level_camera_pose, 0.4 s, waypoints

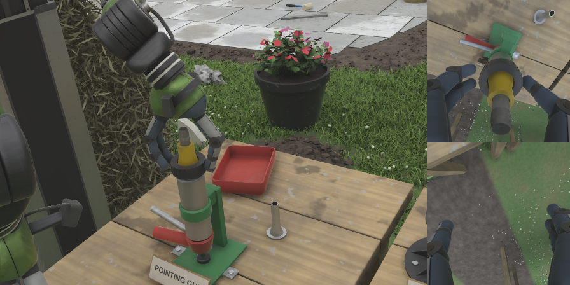R -243 415 374, 5 100 -7, 61 -8 -79, 126, tips 0 -75 146, 12 74 147, -12 74 147. L -90 416 697, -1 100 1, 94 2 -35, 62, tips 0 41 145, 12 -39 147, -12 -39 146. Camera 640, -5 48 87, 99 11 0
R439604343505600493561492421126t500500500i500500500m500500500 L477604424499600501594502465062t500500500i500500500m500500500

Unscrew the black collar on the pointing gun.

L478604424500600500550500413056t500500501i500507500m500507500
